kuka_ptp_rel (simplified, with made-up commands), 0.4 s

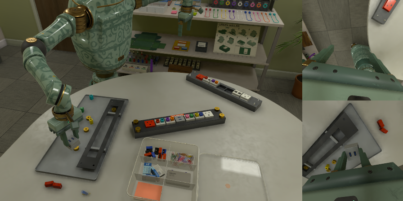R joints 89 79 -86 62 -118 98 -43, 439 -654 114, -1 0 -100, -7 -100 0, 36. L joints 106 65 -83 120 139 -122 97, 434 293 234, 0 0 -100, 0 -100 0, 110. Torso joints 255. Base. Camera 1016 -1008 763, -42 67 -61, 84 54 1

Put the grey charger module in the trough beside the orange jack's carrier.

R: PTP_REL {A1 -0.05, A2 -0.01, A3 0.00, A4 -0.13, A5 0.10, A6 -0.06, A7 -0.10}
R: GRIP(25.9)
L: PTP_REL {A1 0.07, A2 -0.06, A3 -0.03, A4 0.07, A5 0.05, A6 -0.04, A7 0.16}
SET_base({forward 47.4, left 75.5, turn_left -2.78})
